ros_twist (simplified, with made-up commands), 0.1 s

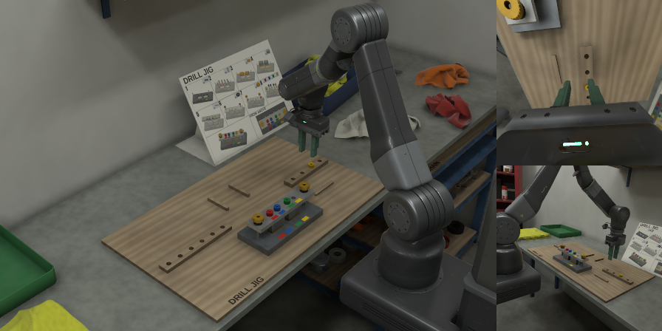R 535 -212 122, 0 0 -100, 100 1 0, 33. Base. Camera -458 1136 1163, 56 -62 -55, -74 -68 0

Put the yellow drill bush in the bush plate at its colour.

twist: {linear: {x: 0.061, y: -0.141, z: -0.110}, angular: {x: 0.00, y: 0.00, z: 0.00}}
gripper: {position: 0.033}
cmd_vel: {linear: {x: 0.000, y: 0.000}, angular: {z: 0.00}}
